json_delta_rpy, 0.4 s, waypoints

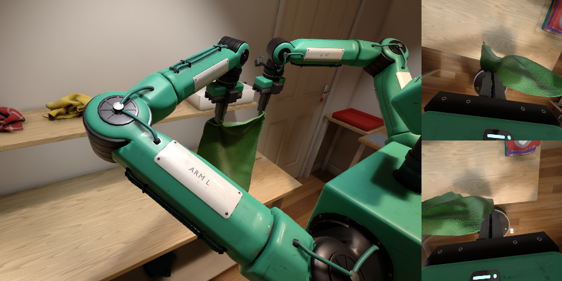R 541 -98 469, 14 -1 -99, 1 -100 1, 3. L 538 105 470, 14 0 -99, 0 -100 0, 4. Base. Camera 36 505 757, 69 -51 -51, -56 -82 7

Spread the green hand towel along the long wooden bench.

{"right": {"position": {"x": 0.1, "y": 0.6, "z": 0.1}, "rotation": {"roll": 0.1, "pitch": 0.0, "yaw": 0.0}, "grip": 0.00}, "left": {"position": {"x": 0.1, "y": 0.7, "z": 0.1}, "rotation": {"roll": 0.1, "pitch": 0.0, "yaw": 0.0}, "grip": 0.00}, "base": {"forward": -11.4, "left": 100.8, "turn_left": 0.2}}
